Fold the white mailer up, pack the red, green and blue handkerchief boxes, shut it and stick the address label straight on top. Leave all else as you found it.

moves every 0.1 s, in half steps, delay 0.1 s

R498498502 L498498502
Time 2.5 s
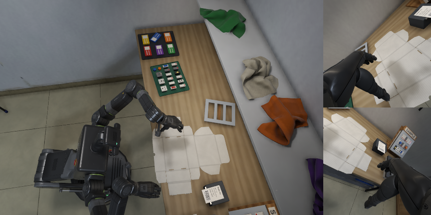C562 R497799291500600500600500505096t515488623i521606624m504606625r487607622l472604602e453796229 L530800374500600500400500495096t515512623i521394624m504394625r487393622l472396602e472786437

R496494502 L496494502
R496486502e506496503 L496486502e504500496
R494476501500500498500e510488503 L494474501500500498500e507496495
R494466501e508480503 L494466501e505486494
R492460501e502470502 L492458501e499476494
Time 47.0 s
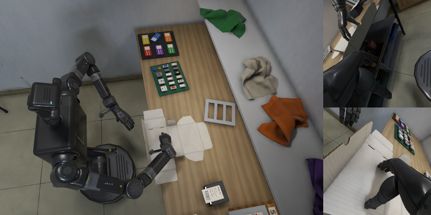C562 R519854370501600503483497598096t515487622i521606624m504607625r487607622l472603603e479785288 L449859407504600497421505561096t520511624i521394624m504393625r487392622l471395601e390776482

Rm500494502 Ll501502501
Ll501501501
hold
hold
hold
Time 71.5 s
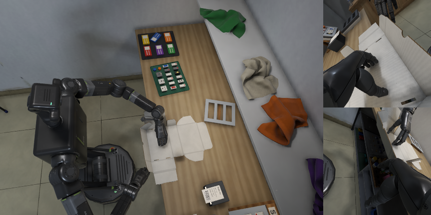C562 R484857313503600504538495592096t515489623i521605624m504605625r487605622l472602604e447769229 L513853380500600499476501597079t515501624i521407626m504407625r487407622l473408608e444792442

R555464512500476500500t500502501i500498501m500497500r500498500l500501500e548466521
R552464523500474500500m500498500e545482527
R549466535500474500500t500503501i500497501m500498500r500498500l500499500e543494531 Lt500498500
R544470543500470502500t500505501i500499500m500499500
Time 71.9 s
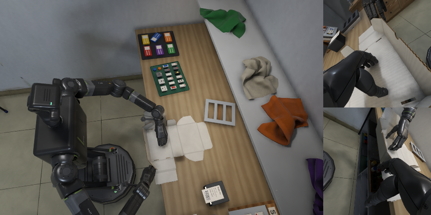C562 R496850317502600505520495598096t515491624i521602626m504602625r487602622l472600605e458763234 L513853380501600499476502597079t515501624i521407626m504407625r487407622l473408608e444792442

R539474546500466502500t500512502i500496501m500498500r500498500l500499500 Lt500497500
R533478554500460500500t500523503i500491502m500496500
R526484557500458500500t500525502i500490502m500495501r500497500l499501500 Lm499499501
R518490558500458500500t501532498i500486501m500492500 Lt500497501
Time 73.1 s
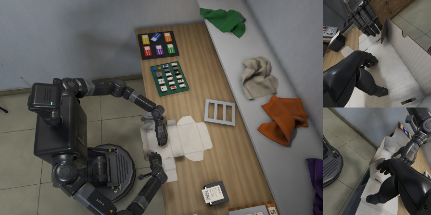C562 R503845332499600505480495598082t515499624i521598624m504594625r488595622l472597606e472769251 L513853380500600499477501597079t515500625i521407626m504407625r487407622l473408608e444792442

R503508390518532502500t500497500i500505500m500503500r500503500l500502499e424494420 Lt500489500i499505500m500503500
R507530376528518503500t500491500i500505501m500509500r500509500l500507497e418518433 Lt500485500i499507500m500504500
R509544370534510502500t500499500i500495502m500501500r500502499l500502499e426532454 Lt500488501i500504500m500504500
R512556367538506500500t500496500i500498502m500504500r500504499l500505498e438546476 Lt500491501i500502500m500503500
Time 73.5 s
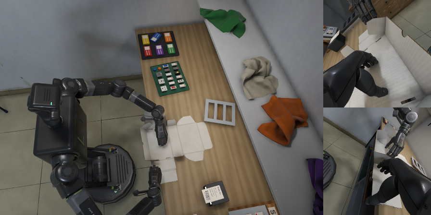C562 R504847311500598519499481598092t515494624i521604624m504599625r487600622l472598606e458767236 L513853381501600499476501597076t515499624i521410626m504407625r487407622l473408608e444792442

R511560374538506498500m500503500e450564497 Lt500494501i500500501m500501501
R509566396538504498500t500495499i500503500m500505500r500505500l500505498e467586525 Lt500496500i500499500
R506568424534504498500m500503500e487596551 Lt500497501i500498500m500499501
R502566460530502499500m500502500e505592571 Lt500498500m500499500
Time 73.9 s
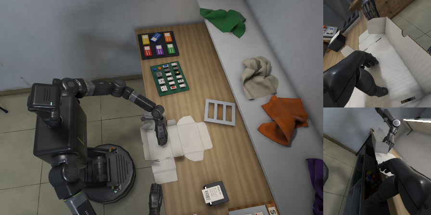C562 R506859288502590544503456590096t515491624i521602625m504602625r487603621l472602603e448779234 L513853381501600499476501597075t515499624i521411626m504408625r487407622l473408608e444792443

R501562488524500500500i500501500e521582585 Li500498500
R499554508518498500500e533566590 Lt500498500
R499534512510498501500
Li500499500
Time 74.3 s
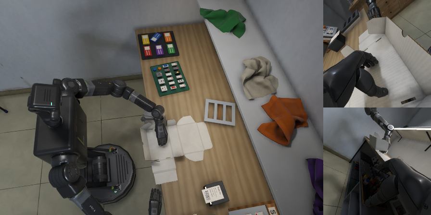C562 R505870285503581558503442581096t515490624i521602625m504604625r487604621l473601604e450795249 L513853381501600499476501597076t515500624i521409626m504409625r487407622l473408608e444792443

hold
Lt499499501
hold
Li500499500
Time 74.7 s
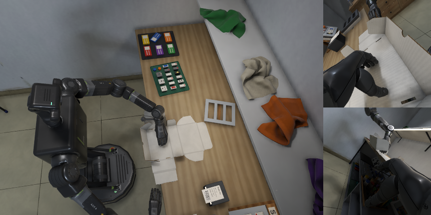C562 R505871286502581559503441581096t515490624i521602625m504604625r487604621l473601604e452797253 L513853381500600499476501597077t515500624i521408626m504409625r487407622l473408608e444792442

hold
R502500504 Lt500498500
Lt500496500i500501500
Lt500495500
R500498504
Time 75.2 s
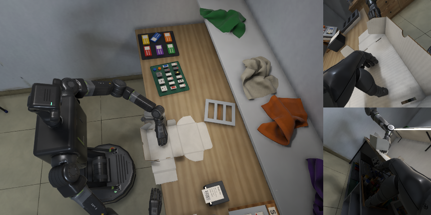C562 R505871286502581558503442581096t515490624i521602625m504604625r487604621l473601604e453797254 L513853381500600499476501597077t515500624i521408626m504409625r487407622l473407608e444792442

Lt500496501
R500498502 Lt500497501i500500499
R498502518502500500500
R492506541504500498500t500501500i500501500m500499500r500499500l500501500e481518506 Lt500498500i500499500
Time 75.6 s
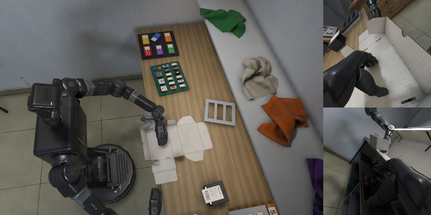C562 R505871286502581558503442581096t515490624i521602625m504604625r487604621l473601604e452797253 L513853381500600499476501597076t515500625i521409626m504409625r487407622l473407608e444792442

R488502559506500499500e470522499
R488490553502500500500t500502501l500499500e463518486
R494476542t500503501r500498500
R497464534496498500500i500499500r500499500l499502499
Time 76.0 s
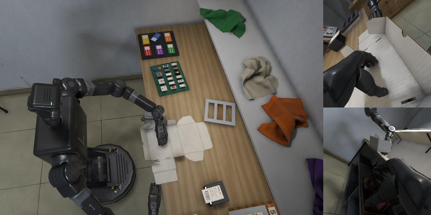C562 R504871295502580561503439579096t515491624i521603625m504603625r487603621l473601604e447800253 L513853381500600499476501597077t516500624i521407625m504409625r487407622l473407608e444792442

R496462536496498498500i500498500r500497500l500500501
R494466540495496493500t500509501i500495501m500497500r500496500l500497502
R493474546495496489500t500521502i499490502m500493500r500496500
R495480552496496483500t501536500i499482503m500489501r500497500l500497502
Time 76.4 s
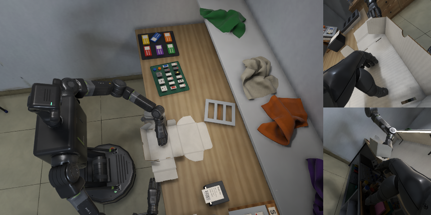C562 R503864303503581558500442582086t515499625i521599626m504601625r487598622l472599605e441798246 L513853381501600499476501597077t516500624i521408626m504409625r487407622l473407608e444792442

R494484556496496481500t501532497i499482501m500490500r500497500l500497501
R492486557496494479500t502529494i500483500m500490500r500497500l500497502
R497478548496488478500t499483499i501500498m500492500r500490500l500492503
R504466537495482473500i501506498m500496500r500489500l500494502
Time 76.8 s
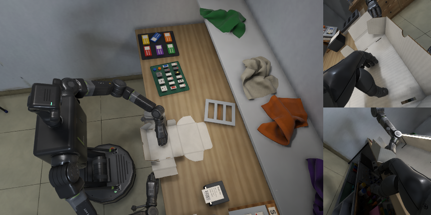C562 R502862313512582556490445583031t517536623i520577627m504588625r487593622l472596607e439798245 L513853381501600499476501597077t515500624i521407626m504409625r487407622l473407608e444792442

R509456529491476475500t499481501i501501498m500492500r500484499l500489502
R511452531486474482500t500492500i500501499m500497500r500491499l500496500e535472494
R511452533483474494500t500494500i500504500m500502500r500500499l499505499e546470501
R514452536480478502500t500498500i500501500m500501500r500501500l500505499e553470510
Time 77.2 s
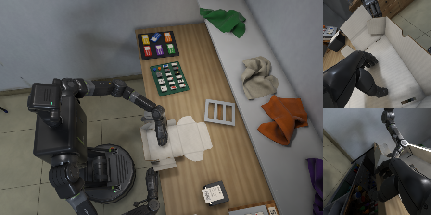C562 R503855318515583553471452583053t515513624i521581625m504582626r487577621l473581611e443796244 L513853381501600499476501597077t515500624i521407626m504409625r487407622l473407608e444792442

R516458542479484512500t500497500i500502500m500503500r500506500l499505499
R519464548480492518500t500499500r500505500l500501499
R517476550482498520500r500506500
R513484548484502518500l500501499
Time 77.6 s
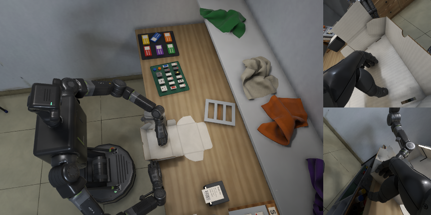C562 R506846326503591541464462586060t515509625i521584626m504583626r487583621l473586610e456790249 L513853381500600499476501597077t515500624i521407626m504409625r487407622l473407608e444792442

R507490545486504515500m499503500
R503494545487504513500
R504494535489504509500m499504500
R504496522
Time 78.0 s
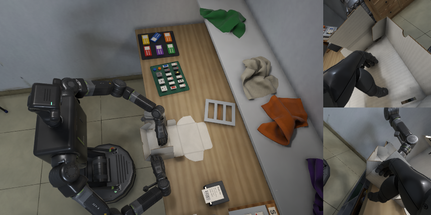C562 R507845333495594534469467589060t515509625i521585626m504583625r487585621l473587609e460790254 L513853381501600499476501597077t516500624i521407626m504409625r487407622l473407608e444792442

R500500504500502500500m499505500
R497504488504500496500m499506500
R494508465511498489500t500499500i500501500m500506500r500501501l500501500
R490512445518496482500m500505500
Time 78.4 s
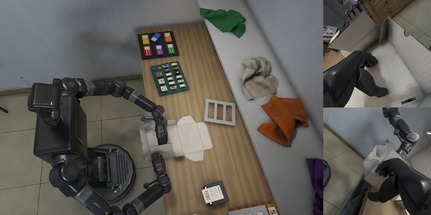C562 R507845334495594532471467590061t515509625i521585626m503585625r487585621l473587609e461790254 L513853381500600499476501597077t516500624i521408626m504409625r487407622l473407608e444792442

R483522434522500478500t500496500i500504500m501506499r500503500l500503500e445504448
R479532435524508478500t500498500i500502500m500504499r500501500l500501500
R470528443517514490500r500501500l500501500
R461512452503516506500t500499500m500502500l500499500
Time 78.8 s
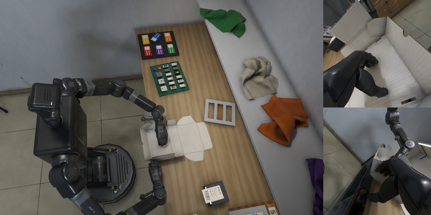C562 R504849322509588547467458585069t515506625i521588626m504592624r487588622l472590609e447792244 L513853381500600499476501597077t516500624i521408626m504409625r487407622l473407608e444792442

R454492463490514519500m500500501r500499500l500499500
R451480469483514528500t500508500i500496500m501497501r500497500l500498500
R455462489477512526500t500502500i500498500l500497500 L495508506
R464444514472510519500t500503500i500496500m500495500r500497500l500497500 L496492504498496500500t500498501
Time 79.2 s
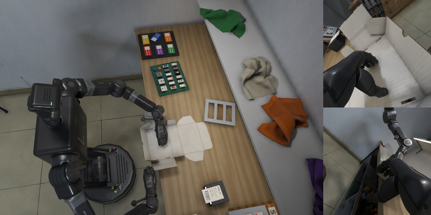C562 R496849315503591542479459589067t515507625i521587626m504592625r487587622l472588609e442787237 L513853381501600499476501597077t515500624i521407626m504409625r487407622l473407608e444792442

R477422548469506509500t500503500i500495500m500495500r500495500l500496500 L496484498498482500500e490494519
R488406573466504500500t500503500m500495500l500496500 L499482490498464500500m500501500l499499500
R507408583468500495500t500503500i500495500m500495500r500495500l500495500 L500486482498448500500t500498500i500501500r500501500
R530422581473500491500t500503500i500496500m500495500r500496500 L498494478500440498500t500491500i500504500m500503500r500502500l499500500
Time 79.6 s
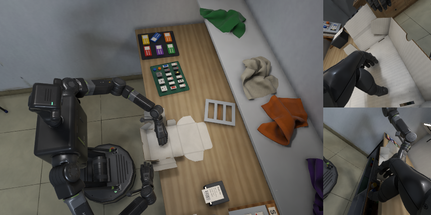C562 R491836321498597523486477596057t515512625i521581626m504586625r487581622l473583609e446778233 L513851380500600499465501594076t515498625i521408626m504408625r487407622l473407608e442791445

R559444572479498490500t500503500i500496500m500495500r500496500l500496500 L500496476500436498500t500501499i500499500m500501500l500501500
R584464565485498486500t500504500i500497500m500495500r500497500e581504577 L498498476500436500500t500496500i500504500m500503500
R604482559490496485500t500504500i500496500m500495500r500496500l500497500e576504582 L500496476498434500500i500503500m500501500
R617494554494496483500t500504500m500495500l500497500e569502588 L501498474498434498500t500499500i500502500
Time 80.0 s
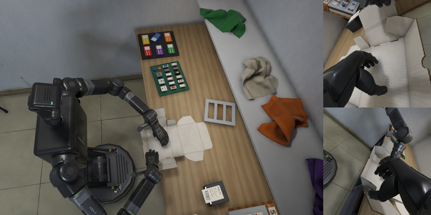C562 R504823336506600507484494599047t515516625i521576626m504579625r487576622l472578609e466778249 L513851375501600499427501568069t515494625i521410626m504410625r487408622l472408608e438797445

R618500548496494483500t500505500i500497500m500495500r500497500l500497500 L503500472500434498500t500505500i500496500m500497500r500499500l500498500
R612508542497496486500t500504499i500497499m500499499r500497500l500497500 L503502472500434500500t499503500i500498500m500500501r500501500l500501501
R599516530497496490500t501515497i500491498m500496499 L503502474500434500500t500506500i500496500m500496501r500497500l500498499
R586524521499498492500t500502500i500498500m500497500r500498500l500498500 L503502474500434500500t500503500i500498500m500498500r500499500l500499500
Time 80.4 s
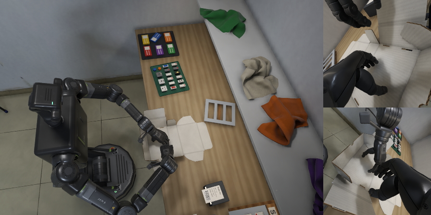C562 R528824345515599504480499598037t515521624i521571625m504574625r487572622l472574609e476778267 L513851369501600499404502530072t515496625i521409626m504409626r487408622l472407608e435805434

R577532514t500503499i500499500m500499500 L503502474502434498500t500504500i500496500m500496500r500497500l500497499
R571536509t501510498i500495500m500496500 L503502472502436498500r500498500
R552528505t500500501i500500501m500500501 L500502478502452500500m500498500
Rt500506500i500497500m500498500 L499500490500474500500
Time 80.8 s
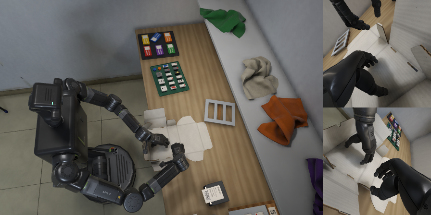C562 R542830347517599503479500598026t516528623i521568625m504571625r487571622l472573609e480778277 L514852365502600500400502491080t515501625i521405626m504406626r487406622l472404607e435809421

R504502500t499492501i500504500
Rt499494501i500503500
hold
hold
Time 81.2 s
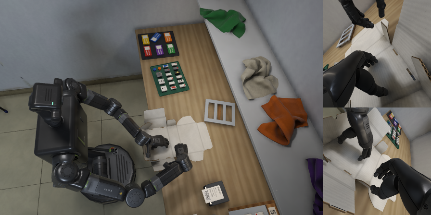C562 R545832348517598504480500598029t515525624i521569625m504570625r487571622l472573609e481778281 L514852363502600500402502480081t515501625i521405626m504405626r487405622l472404607e435810417

hold
R496498500 L498498502
R494498499 L495496506
hold
hold
